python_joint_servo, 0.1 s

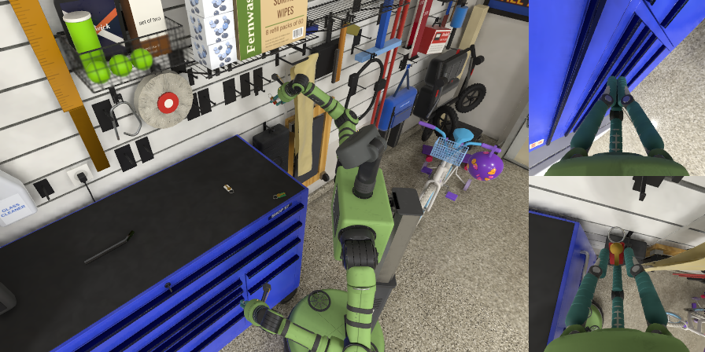R joints 92 97 -55 95 -116 90 -11, 397 -656 485, 52 -49 -70, -14 -86 49, 26. L joints -10 44 -4 114 -113 52 -64, 455 223 99, 54 -54 -64, -84 -38 -38, 2. Torso joints 814. Camera 287 843 1376, 8 -73 -68, -99 -10 -2
right.servo_j([1.605, 1.685, -0.959, 1.664, -2.018, 1.579, -0.185])
right.gripper.move(0.026)
left.servo_j([-0.166, 0.760, -0.066, 1.991, -1.964, 0.904, -1.114])
left.gripper.move(0.002)
torso.move(0.814)

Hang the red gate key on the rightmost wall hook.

right.servo_j([1.607, 1.585, -0.930, 1.428, -2.089, 1.540, -0.118])
right.gripper.move(0.023)
left.servo_j([-0.164, 0.759, -0.068, 1.989, -1.965, 0.905, -1.113])
left.gripper.move(0.006)
